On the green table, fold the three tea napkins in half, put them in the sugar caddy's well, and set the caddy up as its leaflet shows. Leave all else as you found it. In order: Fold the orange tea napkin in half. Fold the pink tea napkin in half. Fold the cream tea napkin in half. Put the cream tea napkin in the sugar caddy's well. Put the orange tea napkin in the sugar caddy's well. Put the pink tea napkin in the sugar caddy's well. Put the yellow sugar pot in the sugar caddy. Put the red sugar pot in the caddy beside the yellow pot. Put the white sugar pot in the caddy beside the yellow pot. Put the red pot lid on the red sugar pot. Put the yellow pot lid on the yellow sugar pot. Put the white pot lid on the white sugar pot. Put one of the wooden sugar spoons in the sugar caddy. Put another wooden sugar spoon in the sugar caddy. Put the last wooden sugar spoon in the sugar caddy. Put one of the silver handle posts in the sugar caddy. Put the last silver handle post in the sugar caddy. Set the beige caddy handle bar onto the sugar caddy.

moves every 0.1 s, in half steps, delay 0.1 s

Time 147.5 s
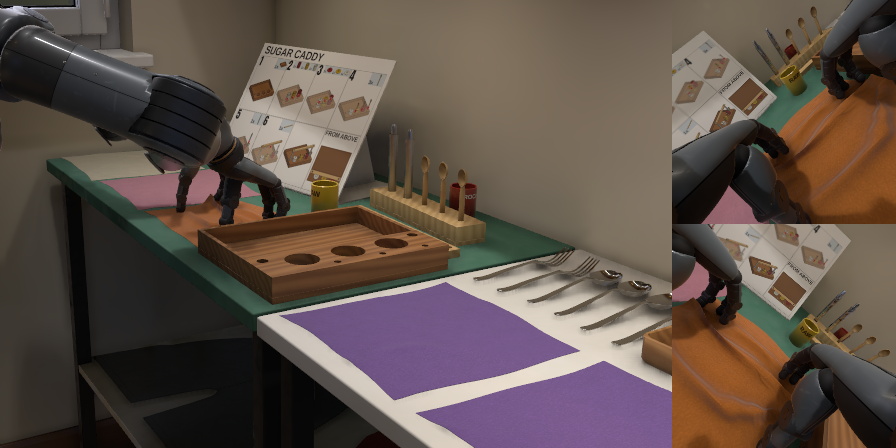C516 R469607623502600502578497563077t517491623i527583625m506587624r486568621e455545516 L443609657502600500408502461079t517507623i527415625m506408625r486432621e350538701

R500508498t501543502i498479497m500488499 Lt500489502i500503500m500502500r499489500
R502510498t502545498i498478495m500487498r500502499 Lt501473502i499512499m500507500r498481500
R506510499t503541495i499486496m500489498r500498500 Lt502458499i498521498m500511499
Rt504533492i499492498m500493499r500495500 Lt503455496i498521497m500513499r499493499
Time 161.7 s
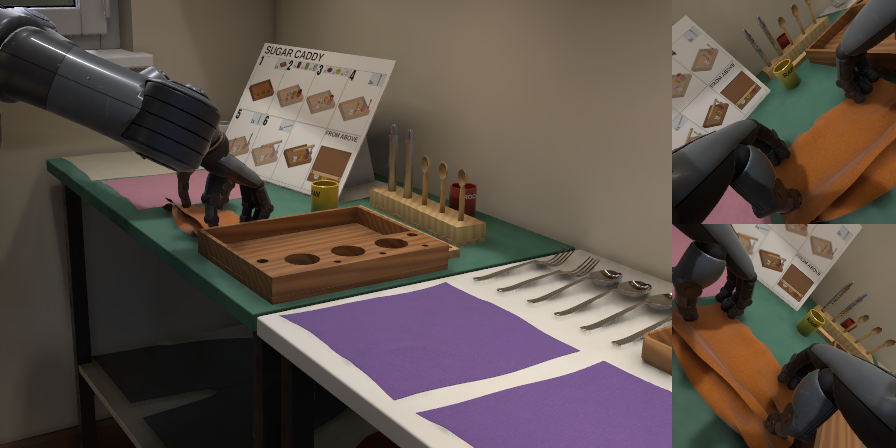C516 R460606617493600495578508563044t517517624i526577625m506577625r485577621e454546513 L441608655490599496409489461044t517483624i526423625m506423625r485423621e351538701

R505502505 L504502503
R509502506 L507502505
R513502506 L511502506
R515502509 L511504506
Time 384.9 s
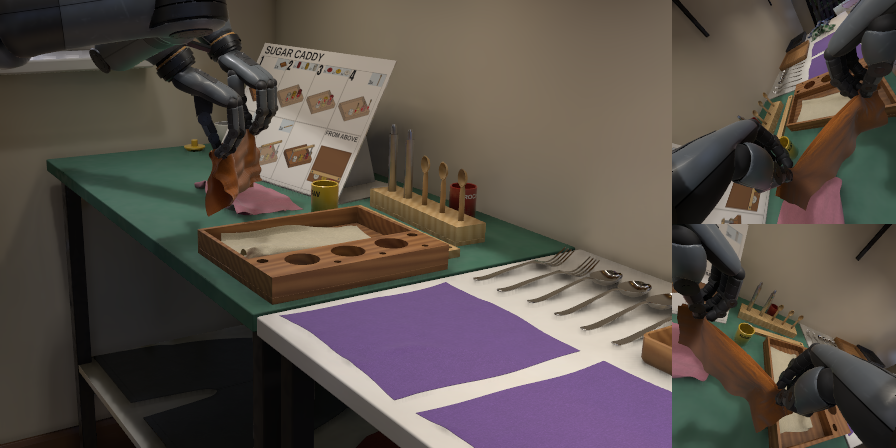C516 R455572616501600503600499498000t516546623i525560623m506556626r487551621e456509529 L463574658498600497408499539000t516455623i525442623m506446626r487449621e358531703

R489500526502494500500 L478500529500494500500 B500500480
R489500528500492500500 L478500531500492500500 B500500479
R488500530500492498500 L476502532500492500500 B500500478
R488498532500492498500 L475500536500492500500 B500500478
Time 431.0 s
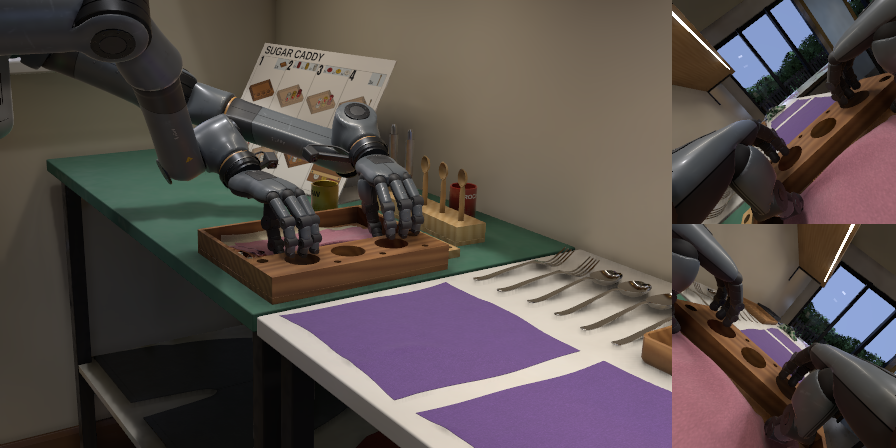C516 R488600569526592469559460430054t516511624i527582625m506583625r484583621e433516532 L522602589515591462466541585055t516488623i527418625m506417625r484417621e427557652

Rt501499500
L500500500
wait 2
R500486500 L500486500
R498468498t499500500 L500468500t500501500
R496446489502496502500e498452477 L495450505504496501500
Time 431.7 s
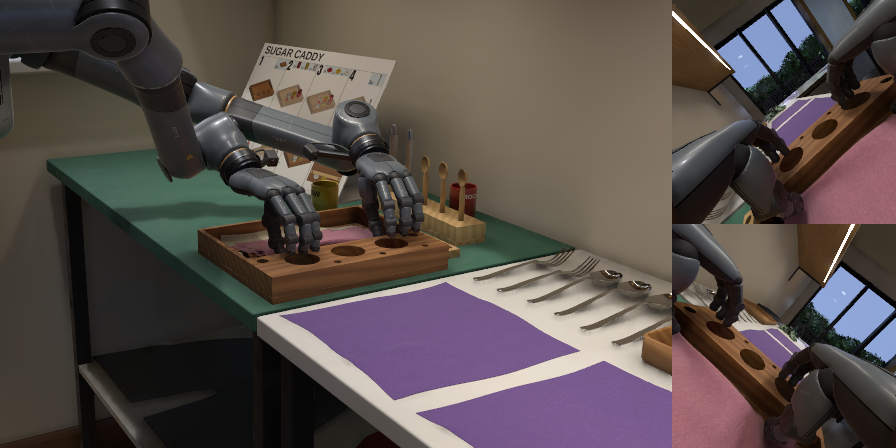C516 R488598569526592469559460430055t517511624i527582625m506583625r484583621e433515532 L522600589515591462466541585055t516489623i527418625m506417625r484417621e427557653

R492430476505490505500e495428452 L488440508506494501500t500502500i500499500m500499500r500499500
R490424457508484510500 L481440515509492504500
R485428440512480512500 L476450518511488506500i500498500m500498500r500498500
R481446425512480512500 L478464518511488506500
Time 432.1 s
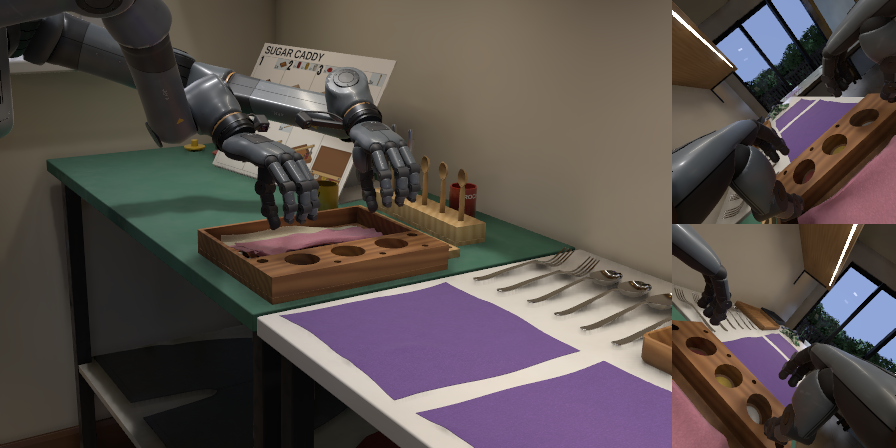C516 R486583563524594476567466434055t516511624i527582625m506583625r484583621e431502521 L519588592515593468461535585057t516490623i527417625m506417625r484417621e426550661

R481464415510484512500 L483474517508492503500t500502500i500498500m500498500r500498500
R480478409506486511500e456462394 L487480516506494503500
R481484405506488509500e447468399 L487484514504494503500i500498500m500498500r500498500
R479488403506488509500e439480399 L488484512504494503500i500499500m500499500
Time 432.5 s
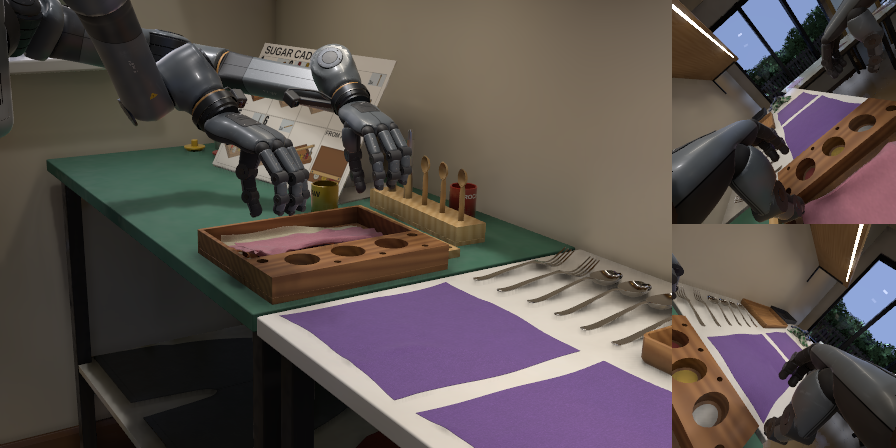C516 R482576544519597485577475442055t516511624i527582625m506583625r484583621e424491497 L515583596514596474454529584061t516492623i527415625m506415624r484415621e423544669

R479488403506488509500e431490400 L487484514506494503500t501502500i500499500m500499500
R479488403506490509500e422496404 L488482512504494503500i500499500m500499500
R479490405507490507500e416514403 L487486514504494503500i500498500m500498500r500499500
R477494406505492507500e412536404 L487488514504494503500t500501500
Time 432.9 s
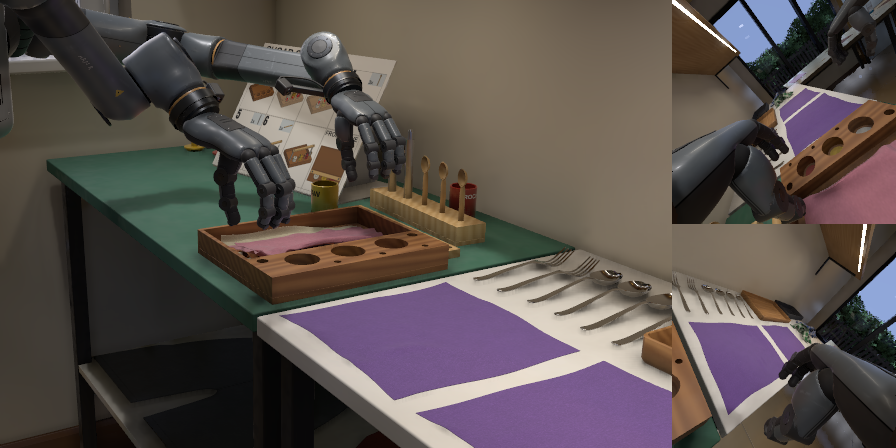C516 R478573523514599491584483448055t516511624i527582625m506583625r484583621e409488475 L513580599514597478450526582064t517493624i527414625m506413624r484413621e421540673

R475500402504496509500 L487488514504494503500t500502500r500498500
R475502402504496509500 L487488514504496503500i500499500m500499500
R477500406505496507500e404532446 L489488514502496500500i500499500m500499500r500498500
R475502406505496507500 L489488514502494502500m500499500
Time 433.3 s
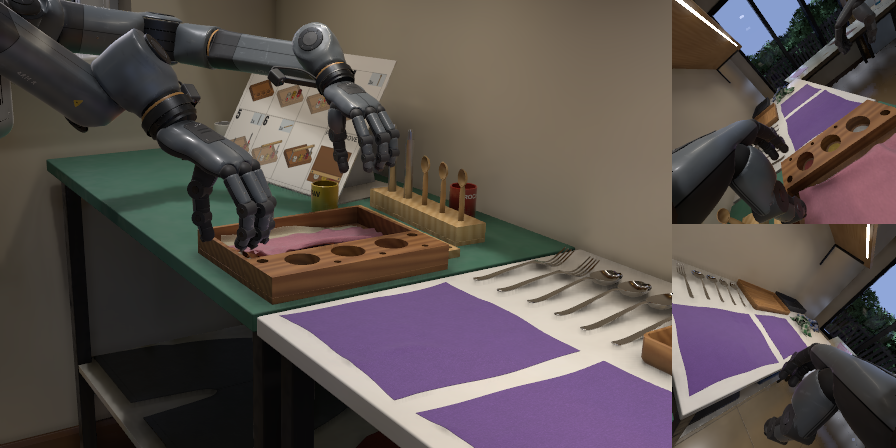C516 R472573502509599495587490451055t516511624i527582625m506583625r484583621e389494457 L510577602513597481446523581067t517495624i527412625m506412624r484412621e419536677

R475502404505496507500 L489488514502494502500t500501500i500499500m500499500
R478502409503496507500 L488488512504496501500i500499500m500499500
R479502413502498509500 L489492514504496503500t500501500
R483502436503498507500 L494494511502496502500
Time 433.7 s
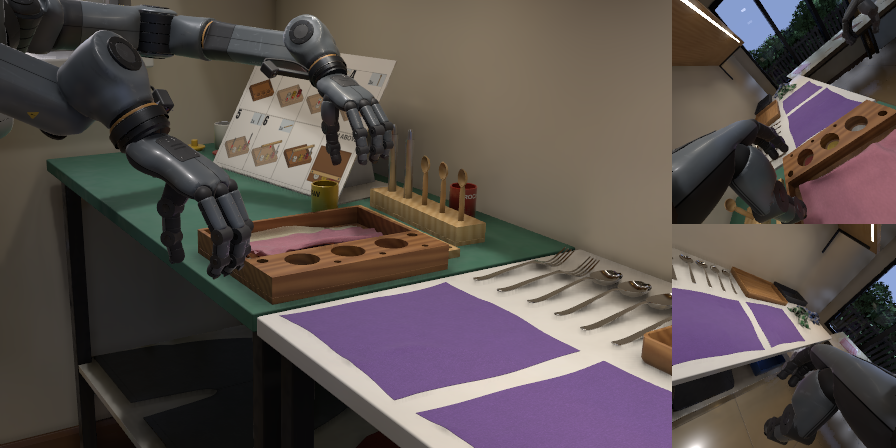C516 R467574481504600498589495454055t516511624i527582625m506583625r484583621e369500449 L507575605513598484443521579068t517496624i527411625m506411624r484411621e416533680

R491500462 L495496505
R497500481 L497498504
R499500494
hold
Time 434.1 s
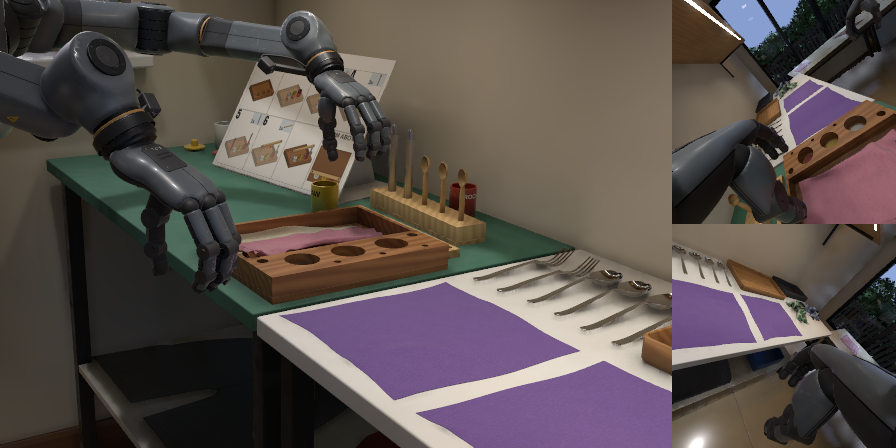C516 R465574473502600499589498454055t516511624i527582625m506583625r484583621e361502448 L507574606512598484441520578069t517496624i527411625m506411624r484411621e415532681

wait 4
R500500502
hold
hold
hold
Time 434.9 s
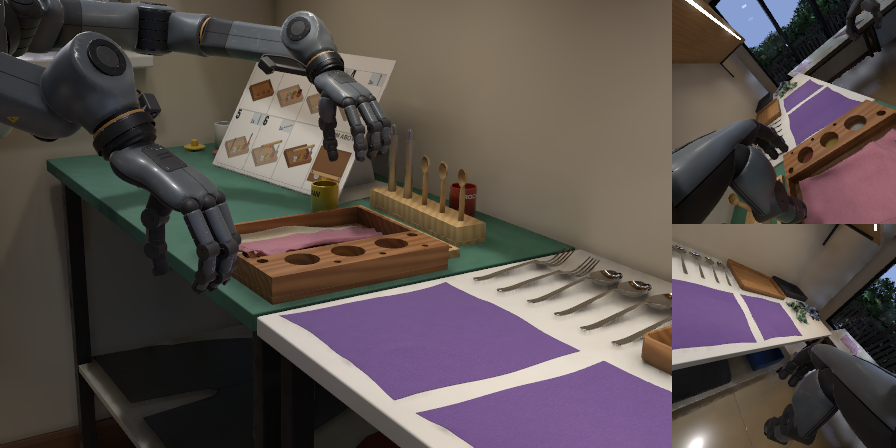C516 R465574474502600499589498454055t516511624i527582625m506583625r484583621e361502448 L507574606512598484441520578069t517496624i527411625m506411624r484411621e415532681

L500498498
L501492496496500497500
L499482492491500494500
L501468486485500491500e488494510
L503454482480498486500e488488512
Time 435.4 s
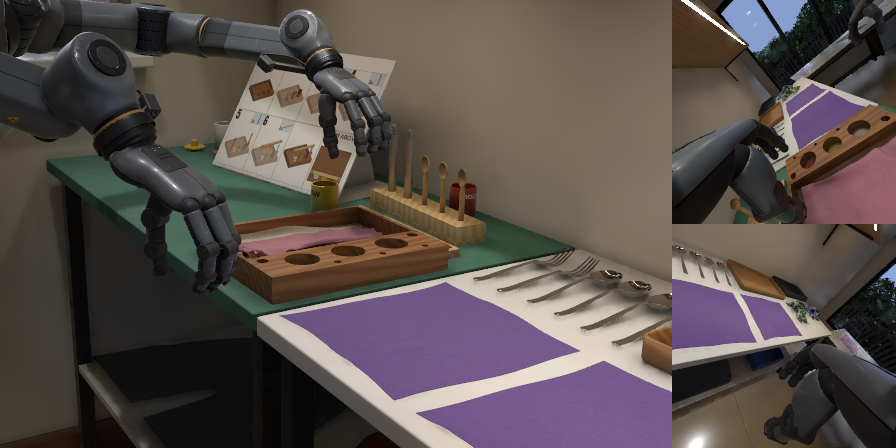C516 R465574474502600499589498454055t516511624i527582625m506583625r484583621e361502448 L507571605515597479442525577069t517496624i527411625m506411624r484411621e415532682

L505440483475496483500e485490514
L507430485471494482500e479494516
L510422492467490480500e481490517
L514420503465482479500e476488520
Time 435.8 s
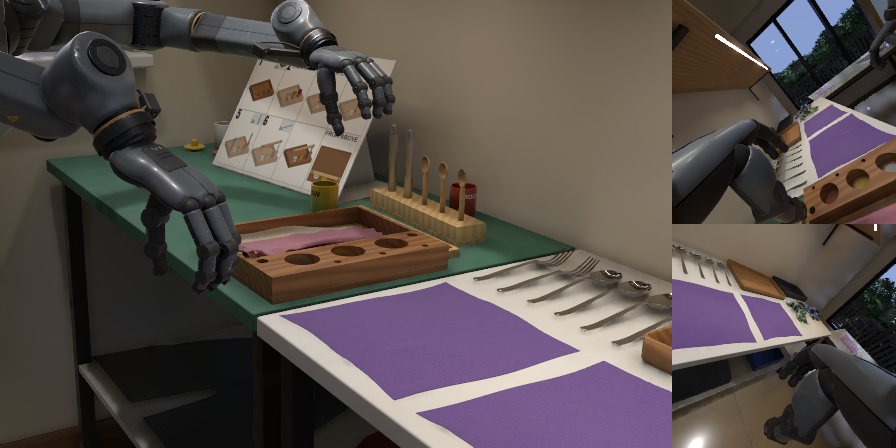C516 R465574474502600499589498454055t516511624i527582625m506583625r484583621e361502448 L509557601528588462444547568069t517496624i527411625m506411624r484411621e412530684

L516420515467476482500e472488521
L519426530468470486500e470488521
L522438547471462491500e467482522
L521458561476456498500
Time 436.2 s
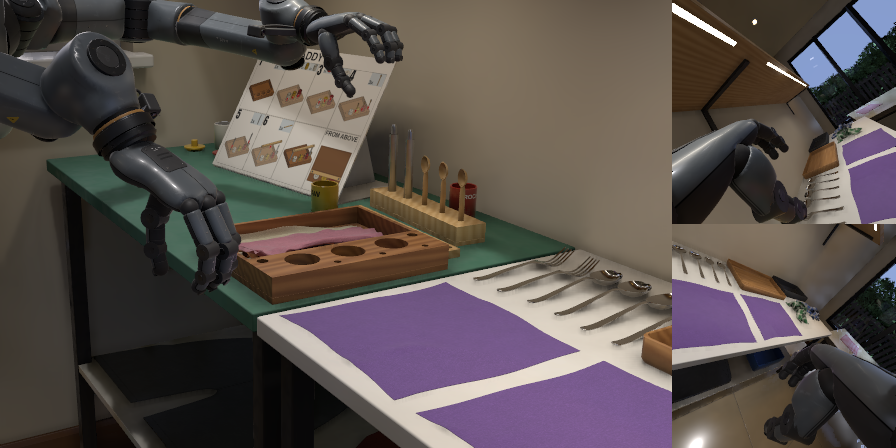C516 R465574474502600499589498454055t516511624i527582625m506583625r484583621e361502448 L514540605547573450440568542069t517496624i527411625m506411624r484411621e406527689

L517484572482454507500e466484520
L510508579489452514500e467482516
L499536583498452524500e467478514
L485558583504454533500e465476516
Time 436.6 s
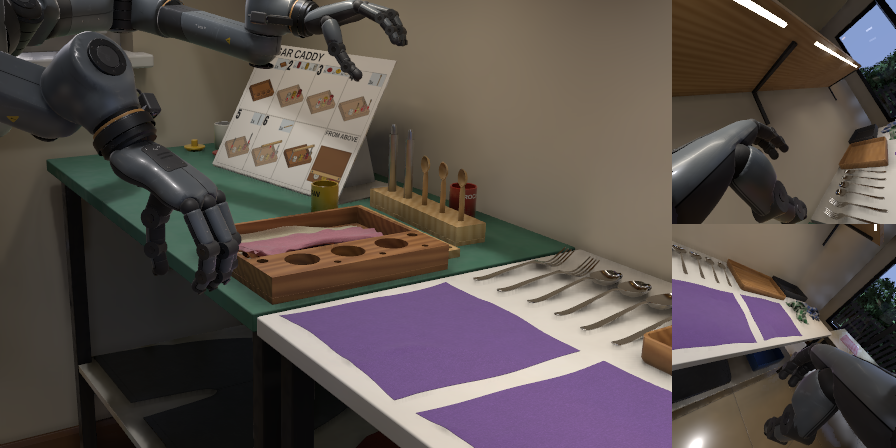C516 R465574474502600499589498454055t516511624i527582625m506583625r484583621e361502448 L517538622558572461426566511069t517496624i527411625m506411624r484411621e398522693

L469576580509458540500e467478512
L452586573514464543500e470474509
L438590562516472546500e472478507
L430584550516478548500e477482506
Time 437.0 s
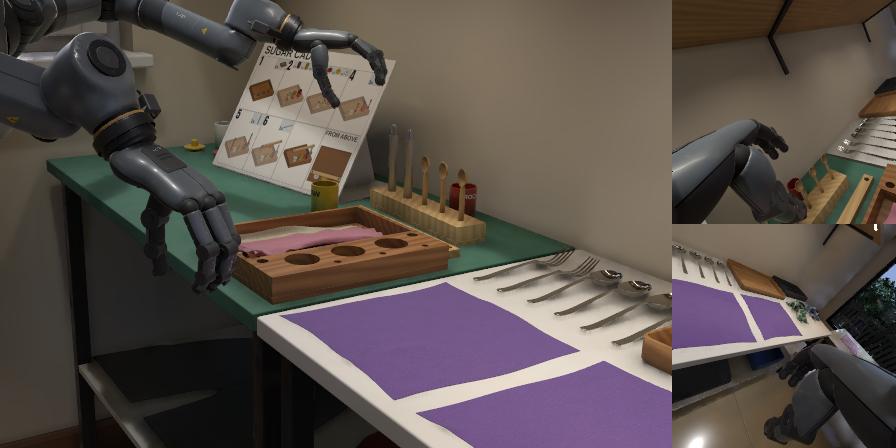C516 R465574474502600499589498454055t516511624i527582625m506583625r484583621e361502448 L508555639542589482409541491069t517496624i527411625m506411624r484411621e391517696

L423578541516484546500e481484503
R500500500 L425568533516488544500
L432554526514492537500
L444540518509496528500
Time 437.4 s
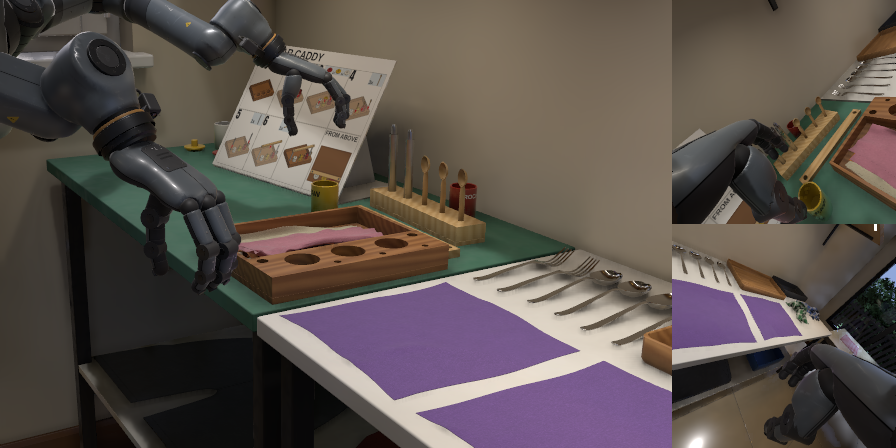C516 R465574474502600499589498454055t516511624i527582625m506583625r484583621e361502448 L491571648512599495402511482069t517496624i527411625m506411624r484411621e386514697

L459526511506498521500
L479512504504498513500
L494504501
hold
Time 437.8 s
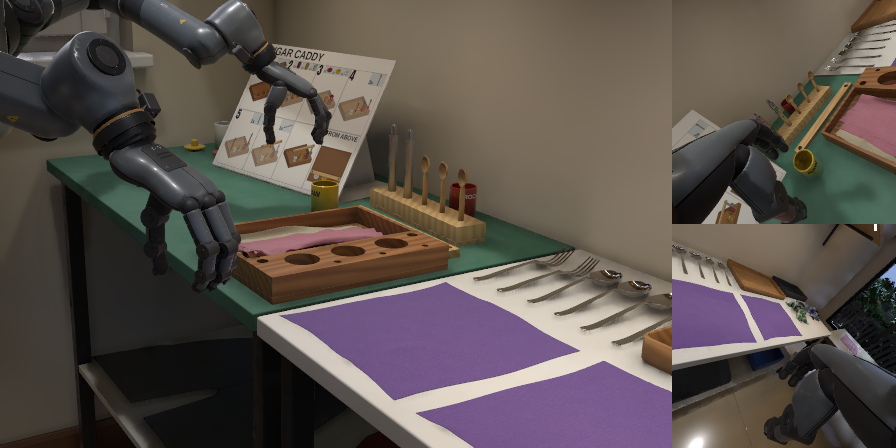C516 R465574474502600499589498454055t516511624i527582625m506583625r484583621e361502448 L483576650499600500402499481069t517496624i527411625m506411624r484411621e384512697

L500500500
hold
B502500500
B511500499
B525500499
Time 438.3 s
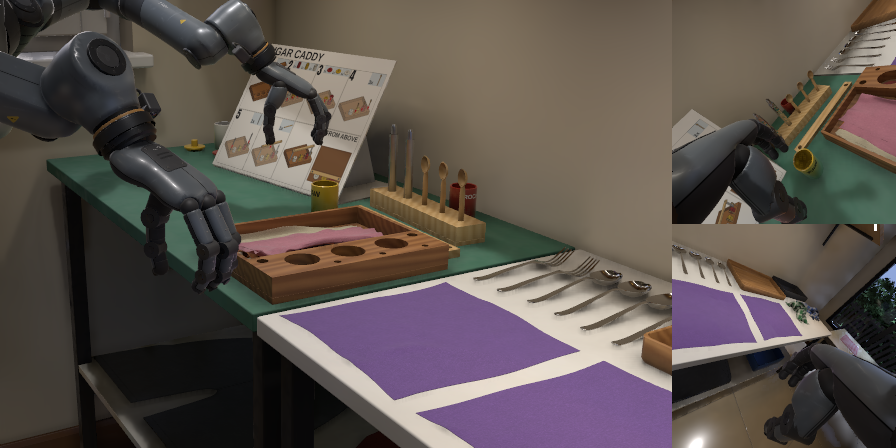C516 R465574474502600499589498454055t516511624i527582625m506583625r484583621e361502448 L483576650499600500402499481069t517496624i527411625m506411624r484411621e385512697

B535500499
B535500500
B524500500
hold
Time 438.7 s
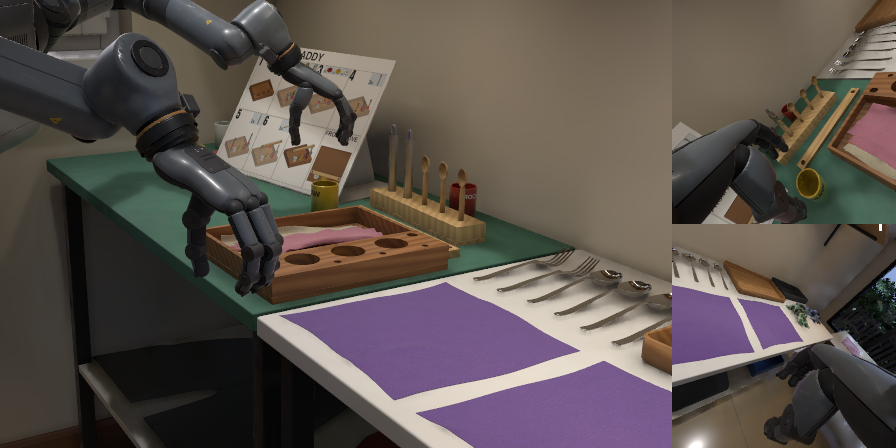C516 R478575473502600499589498454055t516511624i527582625m506583625r484583621e374502448 L497577649499600500402499481069t517496624i527411625m506411624r484411621e398512696

hold
hold
hold
hold
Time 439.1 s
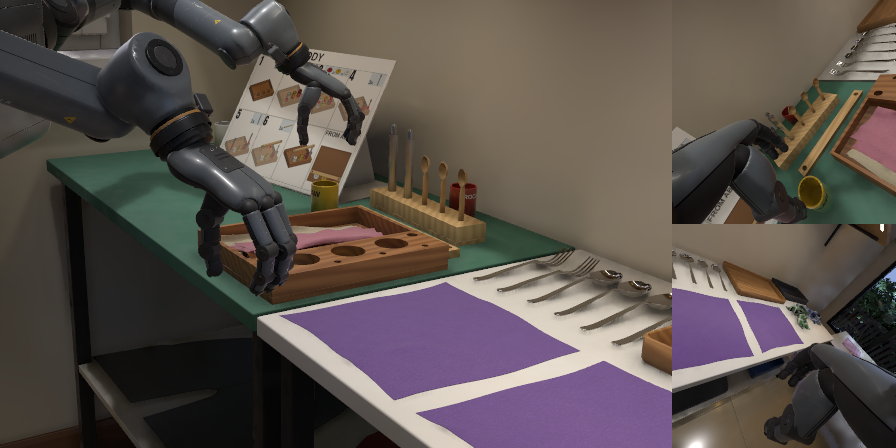C516 R479573473502600499589497454055t516511624i527582625m506583625r484583621e376502447 L497576649500600500402500481069t517496624i527411625m506411624r484411621e400512696

hold
hold
hold
hold
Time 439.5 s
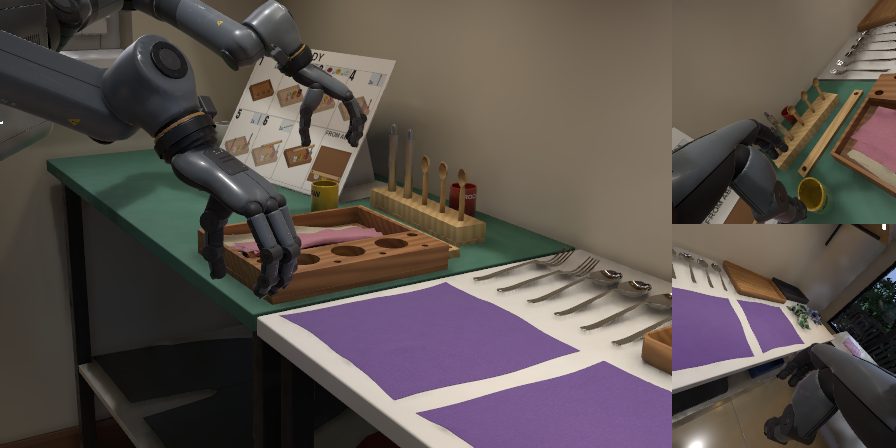C516 R480574472502600499589498454055t516511624i527582625m506583625r484583621e376502447 L499577649499600500402499481069t517496624i527411625m506411624r484411621e400512696

hold
Lt500501500i500499500
Lt500504500i500495500m500497500r500505499
Lt500510500i501491500m500492501r502524492
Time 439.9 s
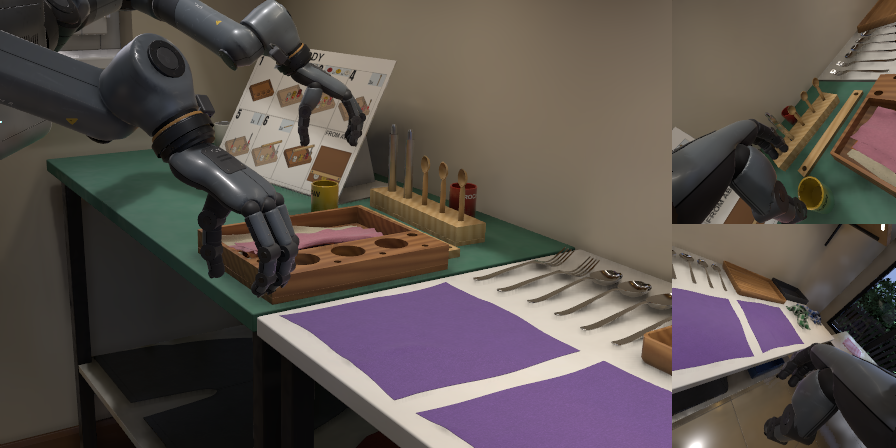C516 R480574472502600499589498454055t516511624i527582625m506583625r484583621e376502447 L499576649499600500402499481069t517496624i527411625m506411624r484411621e400512696

Lt500514499i501486499m500487501r503544471
Lt500512498i501491499m500486500r503541457
Lt500507498i501493498r501522457
Lr500506478
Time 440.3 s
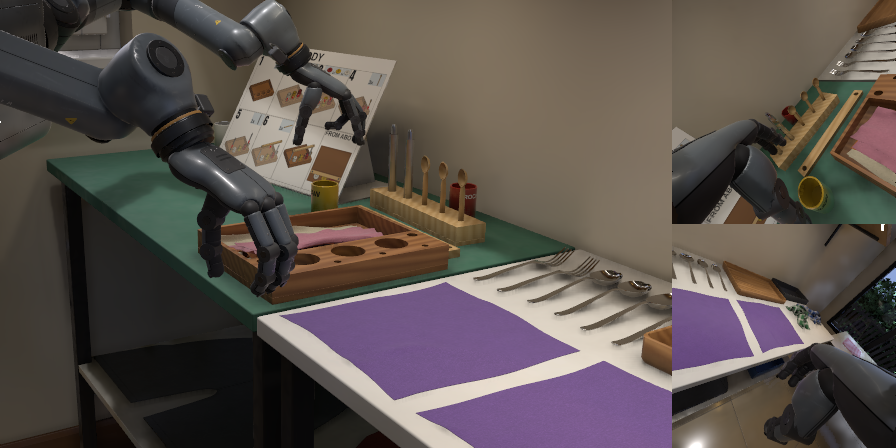C516 R480574472502600499589498454055t516511624i527582625m506583625r484583621e376502447 L498576649499600500402499481096t517510623i529397624m506398625r487454593e400512696

Lr500501492
Lr500500496
Lr500500496
hold
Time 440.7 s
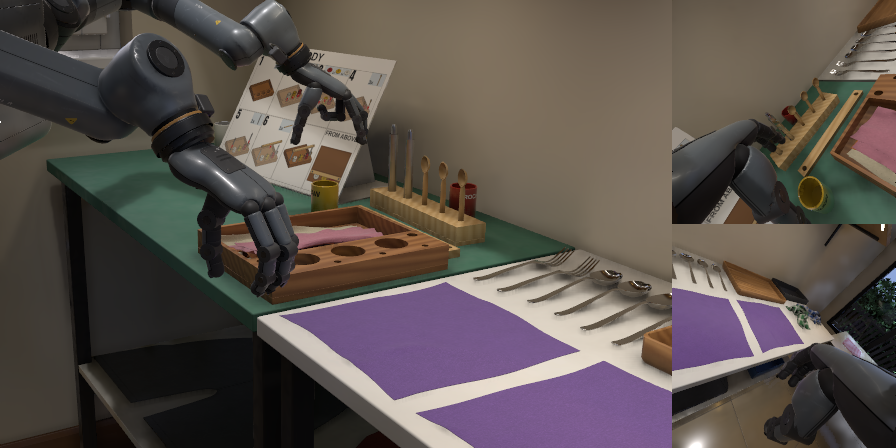C516 R480574472502600499589498454055t516511624i527582625m506583625r484583621e376502447 L498576649499600500402499481096t517513622i529394623m506393625r487460570e400512696

hold
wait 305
L500504500t500499501i500502501m500501500
L500508500500502500500t500497501i500503501m500503499
L500514500m500503500
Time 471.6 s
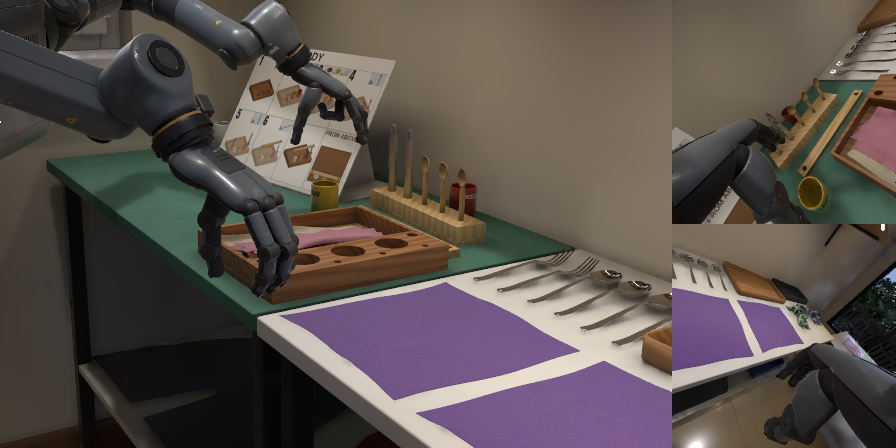C516 R480574472502600499589498454055t516511624i527582625m506583625r484583621e376502447 L498576649499600500402499481096t517513622i529393623m506393625r487460567e400512696

L498518502500504500500t500496501i500504501
L498522502500504500500m500503500
L500524500500504500500t500496501i500505501
L500524500500504500500i500501500m500501500
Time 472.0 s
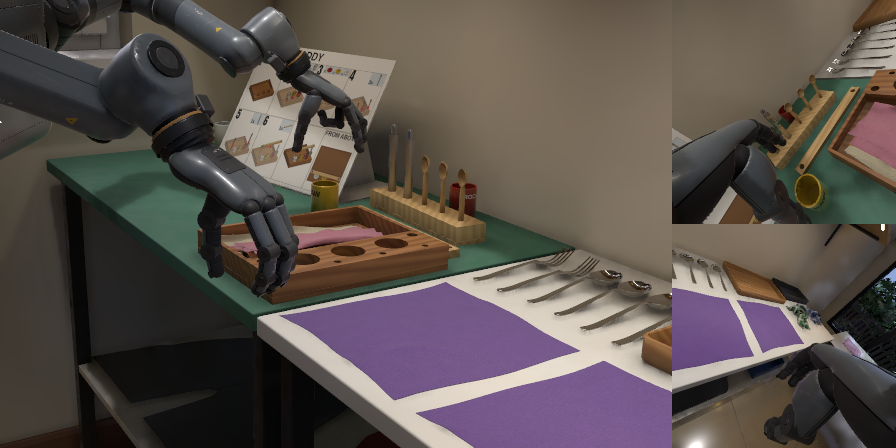C516 R480574472502600499589498454055t516511624i527582625m506583625r484583621e376502447 L498580649499600500401499484095t517509623i529398624m506397625r487460567e400513696

L500522500500504500500t500490502i500504501m500503501r500500499
L500522502500504500500t500497500i500502500m500503500r500499500
L498524502500504500500t500496500i500504500m500505500
L498526502500504500500i500503499m500504499
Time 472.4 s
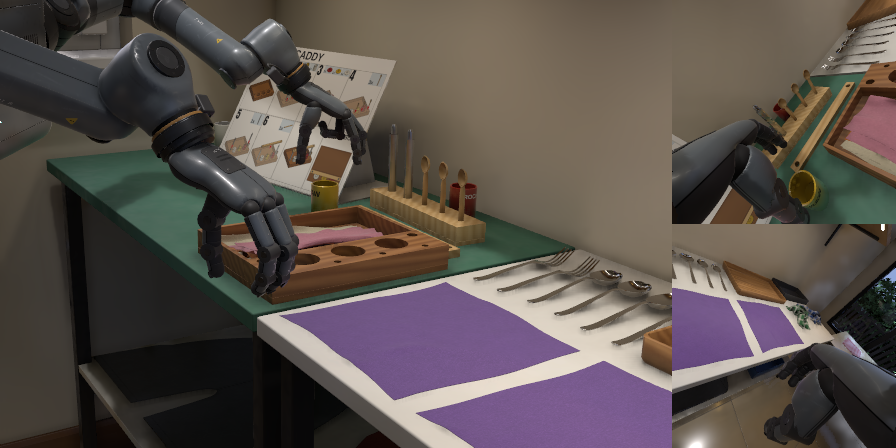C516 R480574472502600499589498454055t516511624i527582625m506583625r484583621e376502447 L498586649499600500401499487084t517501624i528402625m506400625r487460566e401515696

L500528500500504500500t500497500i500503500m500505500
L500530500t500498500m500501500r500501500
L500534500t500490501i500505501m500505501r500500498
L500534500t500500499i500501500m500502500r500501500
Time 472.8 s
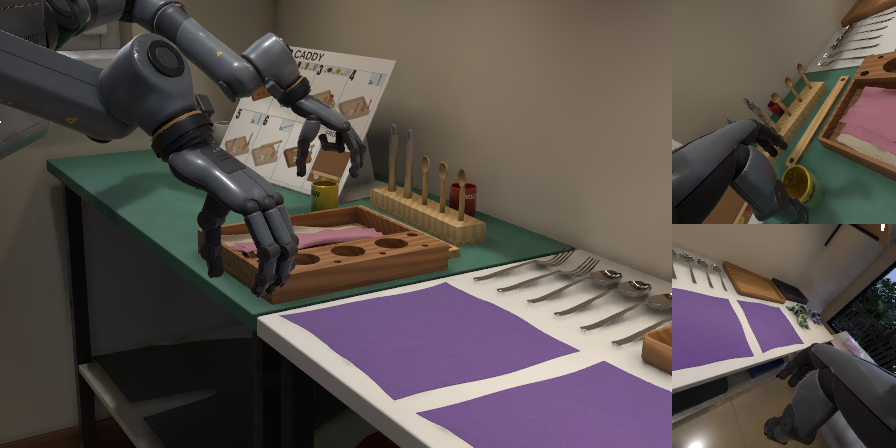C516 R480574472502600499589498454055t516511624i527582625m506583625r484583621e376502447 L498592649499600500401499489077t517499624i528406625m506405624r487459567e401518696

L500534500t500498500m500502500
L500524500t500486499i500507500m500508499r500500499
L500516500t500500499i500502500m500502500r500499500
Lt500490500i500505500m500506500r500500499
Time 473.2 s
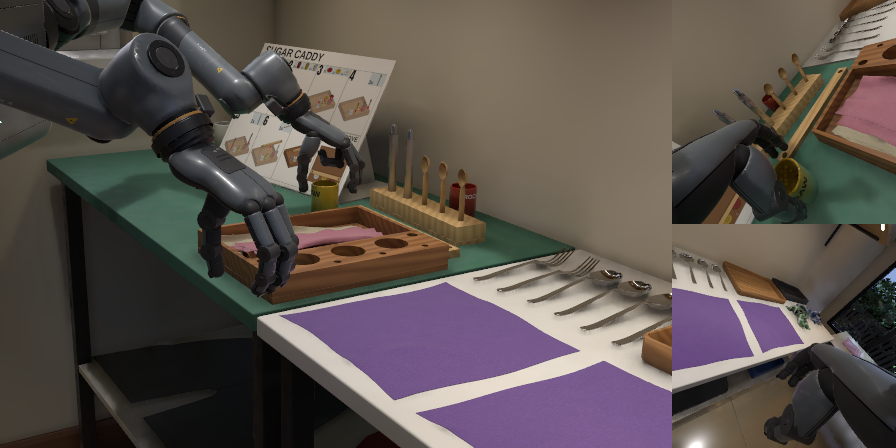C516 R480574473502600499589498454055t516511624i527582625m506583625r484583621e376502447 L498598649499600500401499489067t517493624i528409625m506410624r487460566e402521696

Lt500508499i500498499m500498500r500500501
Lt500506500m500498500
L500500500t500508500
Lt500502500i500501500m500500501
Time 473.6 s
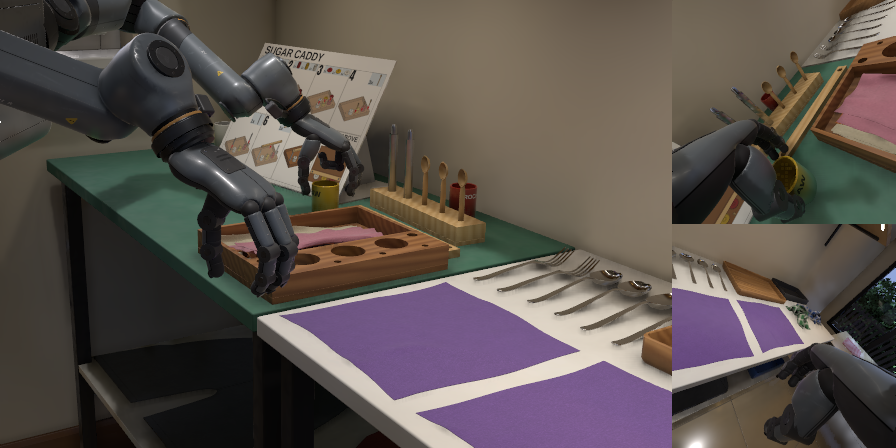C516 R480574472502600499589498454055t516511624i527582625m506583625r484583621e376502447 L498599649499600500401499489066t517493623i527411625m506411624r487460566e403522696

L498500502500502500500m500501500
L496500501500502498500t500497500i500503500m500502500
L494500501t500494500i500504500m500503499r500500499
L496500501t500498500i500501500m500501500r500501500
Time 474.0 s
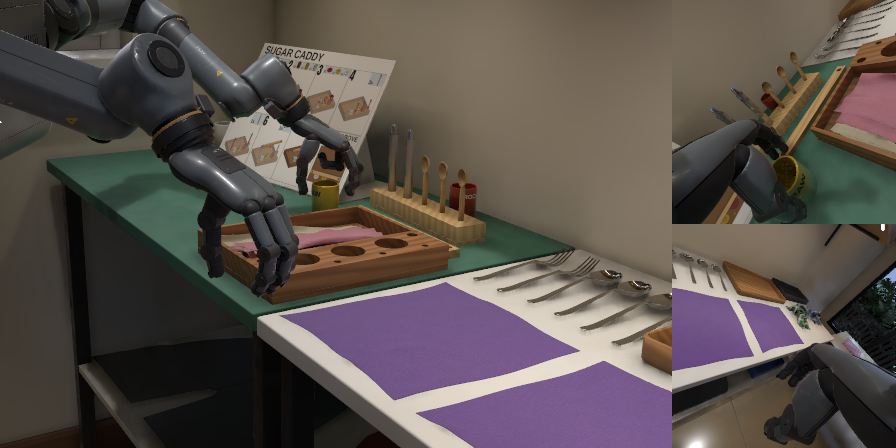C516 R480574472502600499589498454055t516511624i527582625m506583625r484583621e376502447 L498600650500600500401500490067t517495624i527412624m506412625r487460567e402522696

L498500502r500500501
Lr500500501
Lt500501500
hold
Lt500497500i500504500m500503500
Lt500495500i499506500m500505500
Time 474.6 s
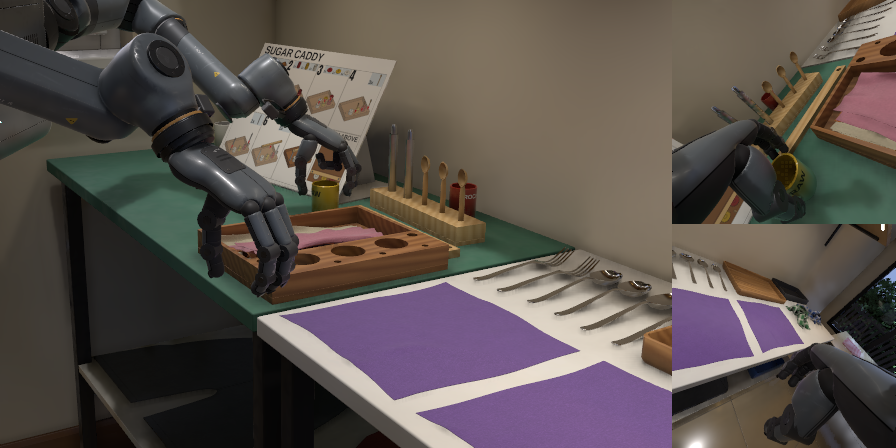C516 R480574472502600499589498454055t516511624i527582625m506583625r484583621e376502447 L497600650500600500401500490064t517493624i527413624m506413625r487460567e401521697

Lt500495500m500505500
Lt500495500i499505500m500505500
Lt500496500i500505500m500505500
Lt500496500i500505500m500505500
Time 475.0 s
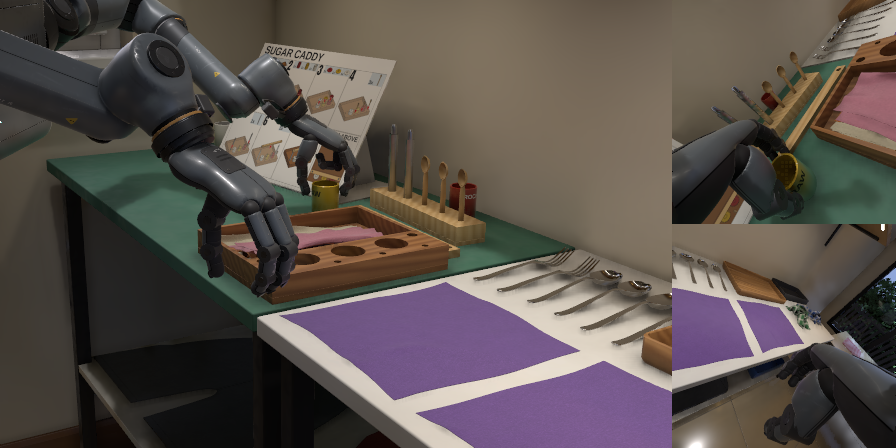C516 R480574472502600499589498454055t516511624i527582625m506583625r484583621e376502447 L497600650500600500401500490051t517487624i527420624m506419625r487460567e401521697

Lt500496500i500505500m500505500
Lt500496500i500500501m500505500
Lt500501500i500499500m500505500
Lt500499500i500501500m500501500
Lt501491499i500505499m500504499r500500498
